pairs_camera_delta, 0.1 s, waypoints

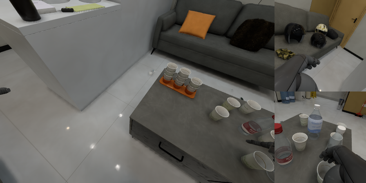R 549 246 433, 14 27 95, 88 41 -24, 86, tips 15 -4 125, 21 97 126, 4 97 125, -12 97 122, -28 98 106. L -372 15 217, -37 -25 89, 91 -27 30, 96, tips 15 12 123, 21 -106 124, 4 -106 125, -13 -107 122, -28 -104 102. Base. Camera 1030, 7 -63 -78

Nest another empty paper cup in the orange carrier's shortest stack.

R: position x=+18 y=+40 z=-14 rotation rx=-0.5 ry=+1.5 rz=+2.0 grip=-1 thumb thumb_x=+0 thumb_y=+0 thumb_z=+0 index index_x=+0 index_y=+0 index_z=+0 middle middle_x=+0 middle_y=+0 middle_z=+0 ring ring_x=+0 ring_y=+0 ring_z=+0 little little_x=+0 little_y=+0 little_z=+0 | L: position x=+0 y=+0 z=+0 rotation rx=+0.1 ry=+0.0 rz=+0.0 | base forward=+0 left=+0 turn_left=+0.0
